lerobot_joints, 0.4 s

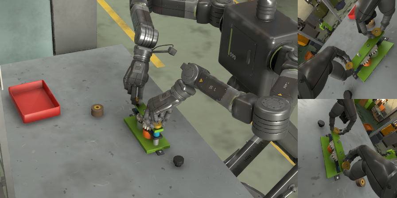R joints 90 47 -90 120 70 -56 30, 431 -80 103, 0 0 -100, 67 74 0, 19, tips 10 29 124, 25 62 125, 6 65 126, -10 43 56, -22 42 51. L joints 97 41 -98 124 55 -68 70, 434 72 106, 1 0 -100, -93 38 -1, 20, tips 20 -29 124, 24 -65 126, 5 -63 125, -10 -43 56, -22 -42 51. Torso joints 286. Base. Camera 1080 1219 1106, -39 -73 -57, -90 43 6
{"right_j1.pos": 89.5, "right_j2.pos": 47.3, "right_j3.pos": -89.6, "right_j4.pos": 119.5, "right_j5.pos": 70.0, "right_j6.pos": -56.1, "right_j7.pos": 29.5, "right_grip.pos": 20, "right_thumb_x.pos": 9.9, "right_thumb_y.pos": 28.6, "right_thumb_z.pos": 123.8, "right_index_x.pos": 24.9, "right_index_y.pos": 61.5, "right_index_z.pos": 125.2, "right_middle_x.pos": 5.6, "right_middle_y.pos": 64.6, "right_middle_z.pos": 125.6, "right_ring_x.pos": -10.3, "right_ring_y.pos": 43.0, "right_ring_z.pos": 56.2, "right_little_x.pos": -22.0, "right_little_y.pos": 41.8, "right_little_z.pos": 50.8, "left_j1.pos": 96.6, "left_j2.pos": 40.6, "left_j3.pos": -97.6, "left_j4.pos": 123.9, "left_j5.pos": 54.8, "left_j6.pos": -68.2, "left_j7.pos": 69.7, "left_grip.pos": 21, "left_thumb_x.pos": 19.8, "left_thumb_y.pos": -29.1, "left_thumb_z.pos": 124.0, "left_index_x.pos": 23.6, "left_index_y.pos": -65.1, "left_index_z.pos": 125.9, "left_middle_x.pos": 5.1, "left_middle_y.pos": -62.7, "left_middle_z.pos": 125.1, "left_ring_x.pos": -9.7, "left_ring_y.pos": -42.5, "left_ring_z.pos": 56.0, "left_little_x.pos": -21.9, "left_little_y.pos": -41.9, "left_little_z.pos": 51.1, "t1.pos": 286.3, "forward.pos": 0.0, "left.pos": 0.0, "turn_left.pos": 0.0}

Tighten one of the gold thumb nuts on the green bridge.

{"right_j1.pos": 89.9, "right_j2.pos": 47.3, "right_j3.pos": -89.4, "right_j4.pos": 119.4, "right_j5.pos": 70.4, "right_j6.pos": -56.5, "right_j7.pos": 29.7, "right_grip.pos": 26, "right_thumb_x.pos": 10.0, "right_thumb_y.pos": 25.6, "right_thumb_z.pos": 123.9, "right_index_x.pos": 25.3, "right_index_y.pos": 65.4, "right_index_z.pos": 125.4, "right_middle_x.pos": 5.1, "right_middle_y.pos": 67.7, "right_middle_z.pos": 125.5, "right_ring_x.pos": -10.6, "right_ring_y.pos": 42.5, "right_ring_z.pos": 56.0, "right_little_x.pos": -21.6, "right_little_y.pos": 41.8, "right_little_z.pos": 50.7, "left_j1.pos": 96.9, "left_j2.pos": 40.5, "left_j3.pos": -97.3, "left_j4.pos": 124.0, "left_j5.pos": 55.4, "left_j6.pos": -68.3, "left_j7.pos": 69.7, "left_grip.pos": 26, "left_thumb_x.pos": 20.1, "left_thumb_y.pos": -25.6, "left_thumb_z.pos": 124.2, "left_index_x.pos": 23.8, "left_index_y.pos": -68.4, "left_index_z.pos": 125.8, "left_middle_x.pos": 4.8, "left_middle_y.pos": -65.8, "left_middle_z.pos": 125.4, "left_ring_x.pos": -9.8, "left_ring_y.pos": -42.7, "left_ring_z.pos": 55.7, "left_little_x.pos": -21.3, "left_little_y.pos": -41.0, "left_little_z.pos": 51.9, "t1.pos": 286.4, "forward.pos": -0.1, "left.pos": -0.2, "turn_left.pos": 0.0}
